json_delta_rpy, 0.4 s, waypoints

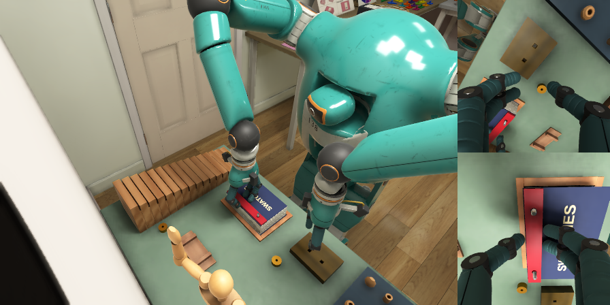R 394 -62 826, 0 1 -100, -100 -4 0, 23, tips 0 -20 146, 12 21 146, -12 19 147. L 366 154 890, -1 0 -100, 82 57 0, 34, tips 0 26 145, 12 -25 147, -12 -25 146. Base. Camera 728 307 1472, -45 -58 -68, -78 62 -1

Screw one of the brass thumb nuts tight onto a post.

{"right": {"position": {"x": 9.3, "y": -3.5, "z": 24.4}, "rotation": {"roll": -0.1, "pitch": -0.1, "yaw": 11.5}, "grip": 0.27, "thumb": {"thumb_x": 0.0, "thumb_y": -6.0, "thumb_z": -1.0}, "index": {"index_x": 0.0, "index_y": 3.8, "index_z": 0.2}, "middle": {"middle_x": 0.0, "middle_y": 5.7, "middle_z": 0.1}}, "left": {"position": {"x": 5.2, "y": -3.7, "z": -0.7}, "rotation": {"roll": 0.0, "pitch": 0.0, "yaw": 3.0}, "thumb": {"thumb_x": 0.0, "thumb_y": 0.4, "thumb_z": 0.0}, "index": {"index_x": 0.0, "index_y": -0.3, "index_z": 0.0}, "middle": {"middle_x": 0.0, "middle_y": -0.3, "middle_z": 0.0}}, "base": {"forward": -0.1, "left": 0.0, "turn_left": 0.0}}
